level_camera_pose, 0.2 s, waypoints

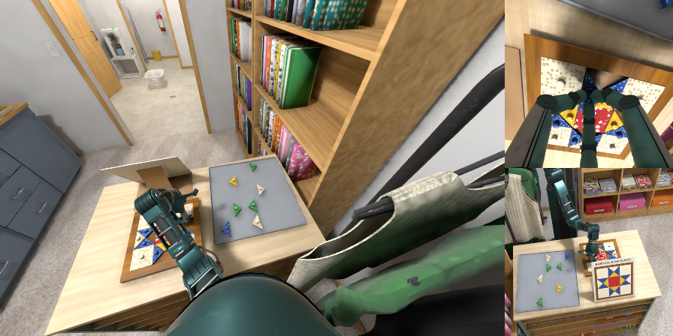R -303 664 346, 0 100 0, 0 0 -100, 9, tips 0 -13 151, 12 7 152, -11 6 151. Base. Camera 1571, 0 72 69, 100 0 0
R424666337500600500500500400009t500500500i500500500m500500500 B500500500

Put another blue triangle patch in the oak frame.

R424666337500600500500500400000t500509495i487493492m512493493
